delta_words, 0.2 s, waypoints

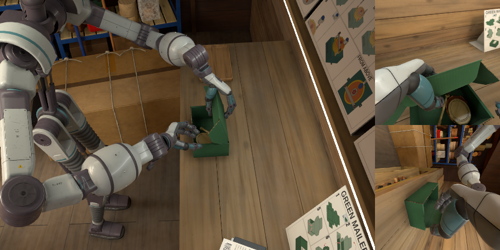R -30 1132 986, 82 54 19, -23 0 97, 46, tips 21 25 153, 33 91 155, 9 91 154. L 64 1150 1149, -15 89 -43, -99 -15 4, 45, tips 21 -33 153, 34 -96 155, 9 -99 154. Base. Camera 1278, -4 73 68, 100 5 0

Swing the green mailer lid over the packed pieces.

R right 11 up 3 near 11 tipaway 2 ccw 3 tipright 3 close 1t500500500i500500500 L right 1 tipaway 0 close 3t500498500i500502500m500501500 B500500500
